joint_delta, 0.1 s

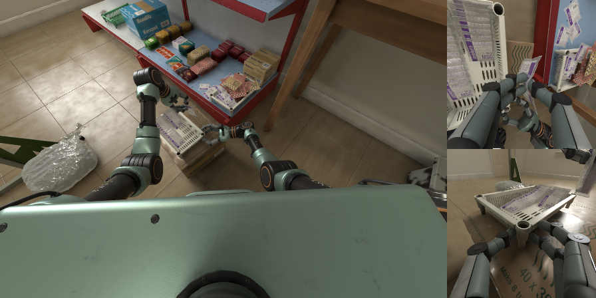R joints 25 -9 40 -109 72 154, 522 80 215, 8 96 -28, 100 -6 8, 26, tips 0 -16 146, 12 36 147, -12 18 146. L joints 32 0 77 18 -94 133, 634 166 320, 25 -30 -92, 59 -71 39, 0, tips 0 14 147, 12 2 146, -12 1 145. Torso joints 164. Camera 114 -3 904, 43 -2 -90, -5 -100 0

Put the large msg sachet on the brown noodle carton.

R501500499500501500485t500508497i500496500m500495498 L532449426432529503500t500480491i500510494m500510495
